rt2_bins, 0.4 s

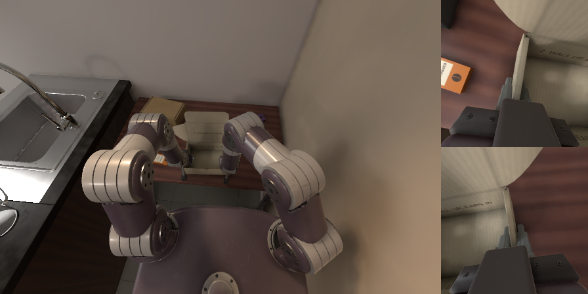R 458 -21 817, 58 -2 -81, 2 -100 4, 15. L 450 205 803, 47 1 -88, 2 -100 0, 14. Base. Head 3 57. Camera 8 4 1622, 54 3 -84, 5 -100 0

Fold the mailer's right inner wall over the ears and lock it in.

0 128 126 124 123 127 129 225 128 128 128 128 128 128 224 128 128 128 128 128
